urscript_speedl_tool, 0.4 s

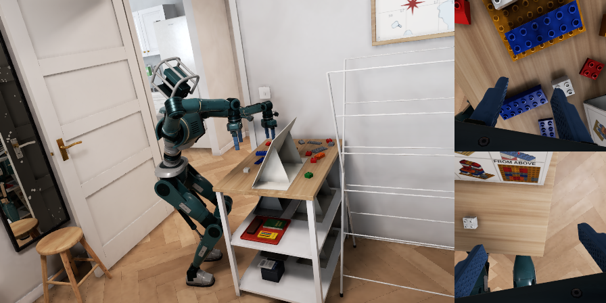R -29 533 1629, 0 100 0, -18 0 -98, 110. L 173 671 2081, 0 100 0, 50 0 -87, 53. Base. Camera 1531, -6 33 94, 99 17 0

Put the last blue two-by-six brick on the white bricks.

speedl(in_tool([0.000, 0.000, 0.000, 0.00, 0.00, 0.00]), a=5) # right
rq_move(0) # right
speedl(in_tool([-0.115, 0.005, 0.037, 0.03, 0.01, 1.25]), a=5) # left
rq_move(133) # left
set_base([0.000, 0.000, 0.000])
